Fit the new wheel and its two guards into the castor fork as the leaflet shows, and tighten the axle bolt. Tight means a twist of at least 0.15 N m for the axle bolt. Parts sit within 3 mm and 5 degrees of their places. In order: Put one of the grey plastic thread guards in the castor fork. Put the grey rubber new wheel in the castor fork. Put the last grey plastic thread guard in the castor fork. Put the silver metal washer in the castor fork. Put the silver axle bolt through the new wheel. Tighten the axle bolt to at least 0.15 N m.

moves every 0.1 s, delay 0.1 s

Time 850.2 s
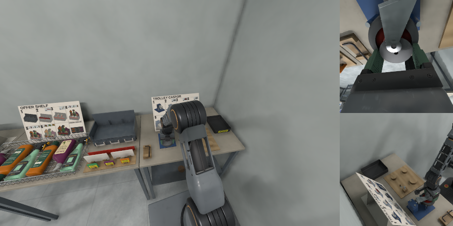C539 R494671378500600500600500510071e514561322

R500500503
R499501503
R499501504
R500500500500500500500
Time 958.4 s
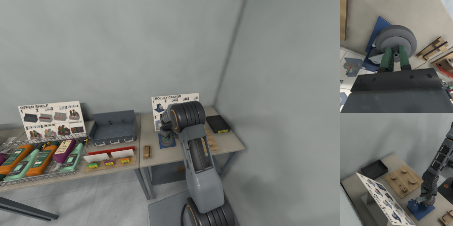C539 R494668384500600500445500416020e514562324

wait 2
R500500500500489500500
R500500500500469500500
R500500500500455500500
R500500500500462500500
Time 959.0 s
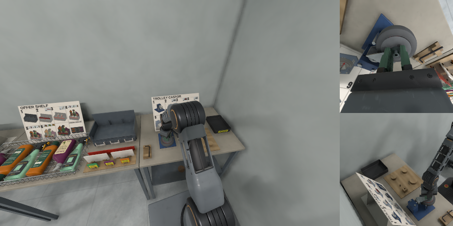C539 R494668384500600500456500410020e514562324

R501500500500481500500
hold
R500500500
hold
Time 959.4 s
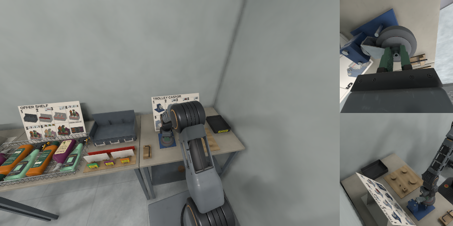C539 R494668384500600500498500400020e514562324

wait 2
R500499500500500500480
hold
R500500500
hold
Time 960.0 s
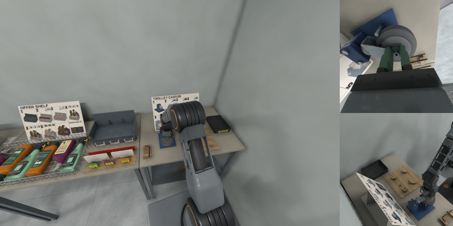C539 R494668384500600500497500400019e514562324

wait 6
R500500500
hold
hold
hold
hold
R500500500500502500500
R500500500500506500500
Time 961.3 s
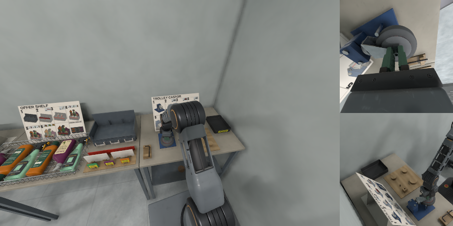C539 R494668384500600500497500400012e514562324

R500500500500510500500
R500500500500511500500
R500500500500511500500
R500500500500511500500
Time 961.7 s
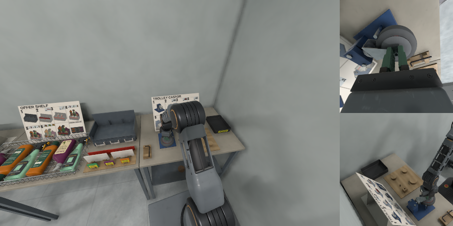C539 R494668384500600500484500401012e514562324

R500500500500511500500
R500500500500511500500
R500500500500511500500
R500500500500511500500
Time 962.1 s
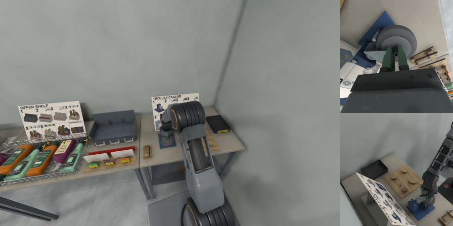C539 R494668384500600500468500405012e514562324

R500500500500511500500
R500500500500511500500
R500500500500509500500
R501500500500506500500
